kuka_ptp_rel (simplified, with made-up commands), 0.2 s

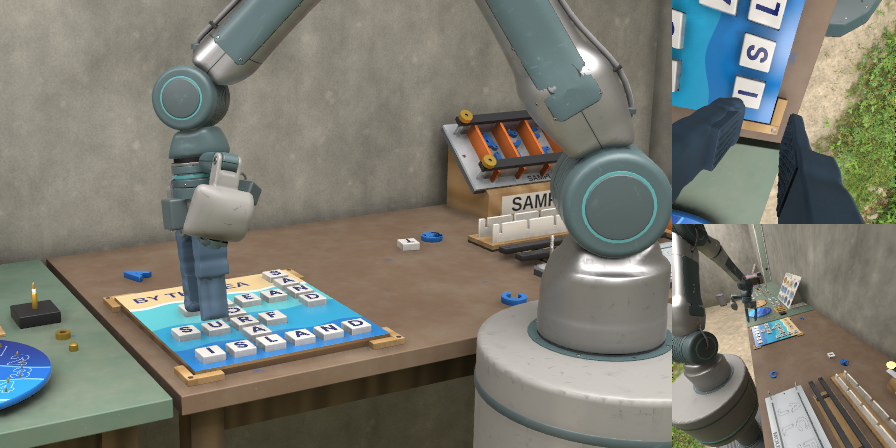R joints -45 24 113 12 49 -39, 332 356 86, -18 4 -98, -95 24 18, 32. Torso joints 95. Base. Camera -692 1090 528, 71 -65 -26, -67 -74 0

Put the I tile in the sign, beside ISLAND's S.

PTP_REL {A1 -1.88, A2 -3.21, A3 -1.94, A4 -0.65, A5 4.80, A6 2.66}
GRIP(72.3)
